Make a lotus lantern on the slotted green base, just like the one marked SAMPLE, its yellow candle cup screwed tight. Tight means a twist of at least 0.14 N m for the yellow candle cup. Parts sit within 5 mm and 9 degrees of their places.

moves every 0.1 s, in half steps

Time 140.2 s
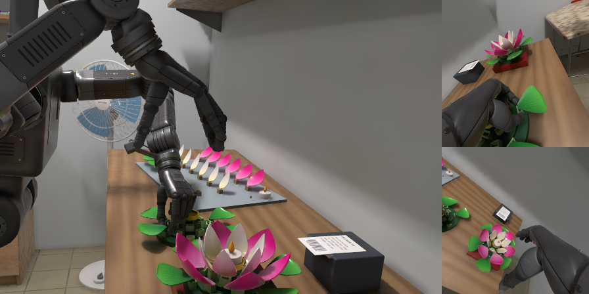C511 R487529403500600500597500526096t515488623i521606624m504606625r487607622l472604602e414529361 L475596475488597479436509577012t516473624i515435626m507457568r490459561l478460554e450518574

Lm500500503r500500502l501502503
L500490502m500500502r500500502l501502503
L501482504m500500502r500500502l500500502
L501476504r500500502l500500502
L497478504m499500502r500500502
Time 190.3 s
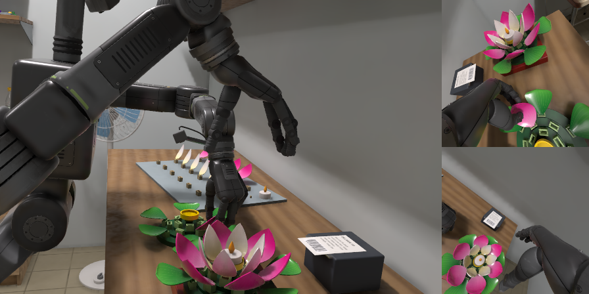C511 R514529403500600500597500526096t515488623i521606624m504606625r487607622l472604602e441529361 L502586466480596521447472580020t515471624i524436625m506436626r490459560l478460554e481529552

Lr500500502
Lr500500502l501501504
L500494500r500500502
L500484498r500500502
L503468496r500500502l500500501
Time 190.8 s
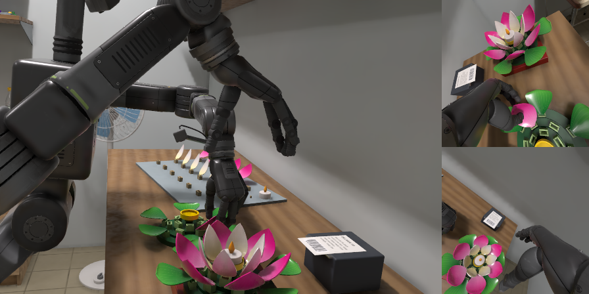C511 R514529403500600500597500526096t515488623i521606624m504606625r487607622l472604602e441529361 L503585465480596521447472580022t515472624i524435625m506434626r490459564l479461559e481528552

L505454497r500500502
L510440514500494500500
L521428554502484500500r500501501
L529432593502474500500e492456570
L531452624502468500500e484468595
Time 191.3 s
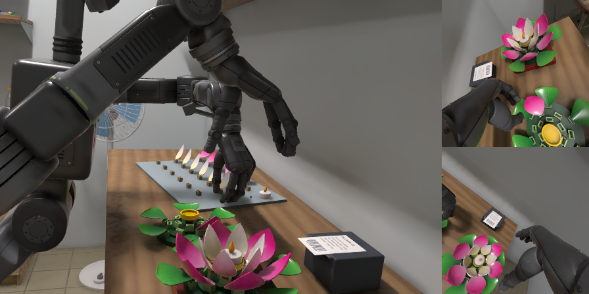C511 R514529403500600500597500526096t515488623i521606624m504606625r487607622l472604602e441529361 L507570474478596520439471574022t515472624i524435625m506434626r490460566l478461559e480520559

L531476638502464500500e477486602
L530492642502460502500e469494605
L528496640502458502500e464492596
L530498642504456501500e459494591
L530496642504454501500e456496582
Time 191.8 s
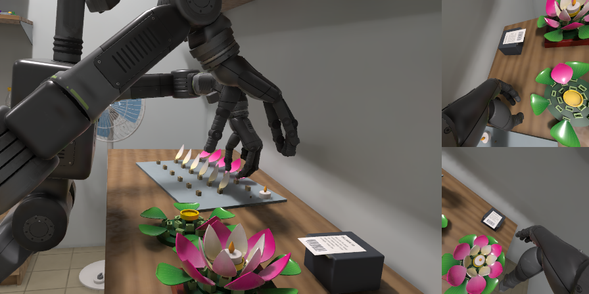C511 R514529403500600500597500526096t515488623i521606624m504606625r487607622l472604602e441529361 L515567510472595512417470547022t515472624i524435625m506434626r490460566l478461559e472518586

L528496641502452502500e453496576
L528498643502452502500e451496570
L528498643504452503500
L528496641504452503500
L528496640502454500500
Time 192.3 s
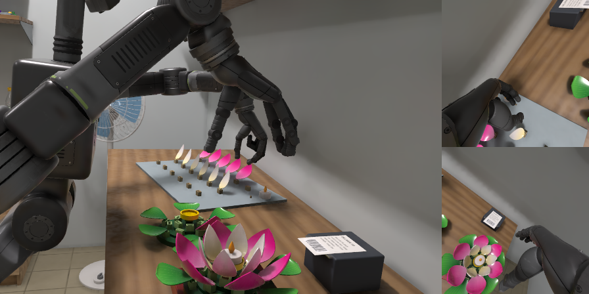C511 R514529403500600500597500526096t515488623i521606624m504606625r487607622l472604602e441529361 L523567546467595500406468507022t515472624i524435625m506434626r490460566l478461559e460517604

L528498641502456500500e462496537
L528498643502458502500
L526500641502460502500
L524508641502462502500
L521520632502466500500
